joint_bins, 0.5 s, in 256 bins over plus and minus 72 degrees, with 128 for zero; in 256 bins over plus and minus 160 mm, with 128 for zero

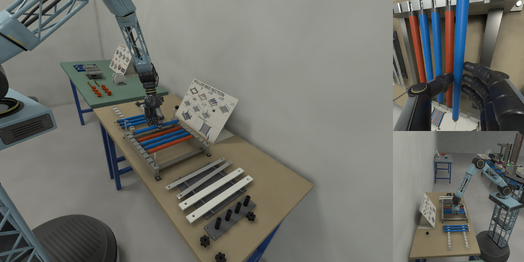R joints 18 46 9 110 -48 38 -38, 629 -206 944, -13 -33 -93, 34 87 -36, 15, tips 0 -21 175, 30 18 178, 0 17 178, -30 17 178. Torso joints 651. Base. Camera -107 -816 1519, 76 37 -53, 49 -87 10

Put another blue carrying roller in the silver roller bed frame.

126 133 126 127 125 124 130 1 128 120 131 128 132 129 128 133 129 128 133 130 128 128 128 128
